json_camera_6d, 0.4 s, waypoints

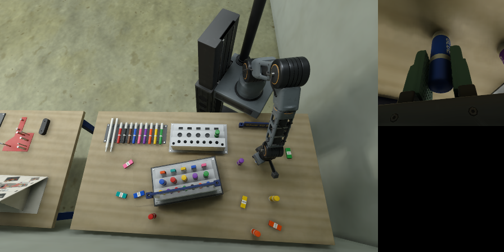R 371 172 999, 6 37 92, -89 44 -12, 24. Base. Camera 1934, -6 -37 -92
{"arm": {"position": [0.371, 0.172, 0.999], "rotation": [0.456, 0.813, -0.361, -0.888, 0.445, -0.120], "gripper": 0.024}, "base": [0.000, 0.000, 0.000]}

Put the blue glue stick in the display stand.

{"arm": {"position": [0.340, 0.139, 0.967], "rotation": [0.456, 0.813, -0.361, -0.888, 0.445, -0.120], "gripper": 0.000}, "base": [0.000, 0.000, -0.001]}
